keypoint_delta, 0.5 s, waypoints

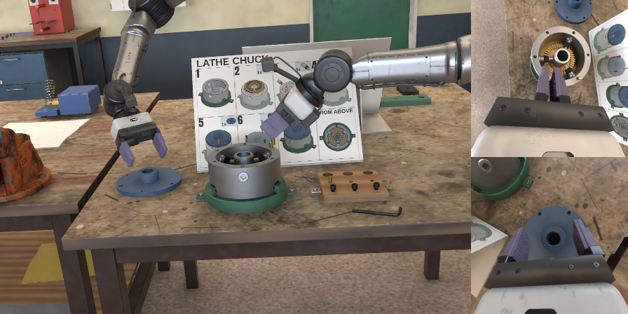R -245 422 1211, 43 67 -61, -82 0 -58, 76. L 50 329 1054, -72 67 18, 24 0 97, 7. Base. Camera 499, -2 34 94, 100 7 0

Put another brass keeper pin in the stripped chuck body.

R500500500500500500500500500 L437531496489498465499498477 B500500500
